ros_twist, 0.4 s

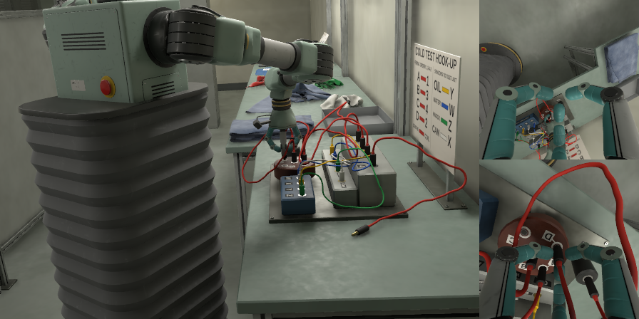R 566 -89 92, 6 3 -100, 84 53 7, 20, tips 0 -19 133, 16 9 132, -15 9 133. L 473 293 411, 26 4 -97, 74 64 22, 22, tips 0 19 133, 16 -9 133, -17 -10 133. Base. Camera -751 -934 561, 75 59 -29, 60 -80 -8

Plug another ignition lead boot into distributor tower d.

right_twist: {linear: {x: -0.006, y: -0.003, z: -0.004}, angular: {x: 0.00, y: 0.00, z: 0.00}}
right_gripper: {position: 0.000}
right_thumb: {thumb_x: 0.000, thumb_y: -0.001, thumb_z: -0.002}
right_index: {index_x: -0.008, index_y: -0.005, index_z: 0.000}
right_middle: {middle_x: 0.006, middle_y: -0.004, middle_z: -0.001}
left_twist: {linear: {x: 0.000, y: 0.000, z: 0.000}, angular: {x: 0.00, y: 0.00, z: 0.00}}
left_gripper: {position: 0.023}
left_thumb: {thumb_x: 0.000, thumb_y: 0.000, thumb_z: 0.000}
left_index: {index_x: 0.000, index_y: 0.000, index_z: 0.000}
left_middle: {middle_x: 0.000, middle_y: 0.000, middle_z: 0.000}
cmd_vel: {linear: {x: 0.000, y: 0.000}, angular: {z: 0.000}}
